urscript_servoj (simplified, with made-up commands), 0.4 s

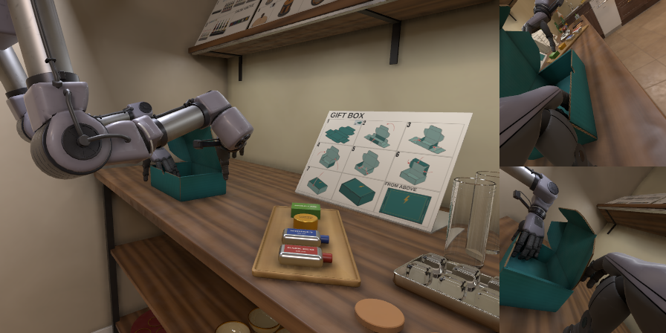R joints -2 14 109 65 -58 -54, 498 -176 109, 35 38 -86, 54 66 52, 72, tips 15 4 124, 25 92 125, 5 89 126, -15 90 121, -36 86 110. L joints 11 -6 91 30 -96 -78, 456 135 18, 2 2 -100, -11 99 2, 96, tips 15 12 123, 26 -106 124, 5 -107 125, -16 -106 122, -40 -103 103. Torso joints 658. Base. Camera -101 -837 266, 72 67 -18, 69 -73 1
right: servoj([-0.0295, 0.2501, 1.9031, 1.1291, -1.0150, -0.9375])
right: rq_move(65)
right: set_thumb([0.015, 0.004, 0.124])
right: set_index([0.025, 0.092, 0.125])
right: set_middle([0.005, 0.089, 0.126])
right: set_ring([-0.015, 0.090, 0.121])
right: set_little([-0.036, 0.086, 0.110])
left: servoj([0.1960, -0.1054, 1.5957, 0.5196, -1.6671, -1.3645])
left: rq_move(0)
left: set_thumb([0.015, 0.012, 0.123])
left: set_index([0.026, -0.106, 0.124])
left: set_middle([0.005, -0.107, 0.125])
left: set_ring([-0.016, -0.106, 0.122])
left: set_little([-0.040, -0.103, 0.103])
set_torso([0.658])
set_base([0.000, 0.000, 0.0000])

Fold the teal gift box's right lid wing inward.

right: servoj([-0.1134, 0.1682, 1.9300, 1.1989, -0.9591, -0.9735])
right: rq_move(68)
right: set_index([0.024, 0.088, 0.125])
right: set_little([-0.037, 0.089, 0.109])
left: servoj([0.1936, -0.1373, 1.5526, 0.4212, -1.6583, -1.3746])
left: set_index([0.026, -0.106, 0.125])
left: set_middle([0.005, -0.104, 0.128])
left: set_ring([-0.016, -0.107, 0.122])
set_torso([0.657])
set_base([0.000, 0.000, -0.0003])
